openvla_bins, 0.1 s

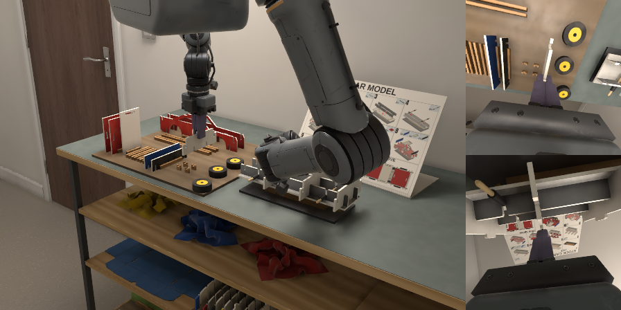R 216 26 1277, 48 19 86, -83 -20 51, 0. L -101 -64 1477, 0 93 37, 78 23 -58, 4. Base. Camera 610, 0 -93 -37

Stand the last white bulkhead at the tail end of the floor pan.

128 128 128 128 128 128 1 144 131 119 128 128 128 1 128 128 128
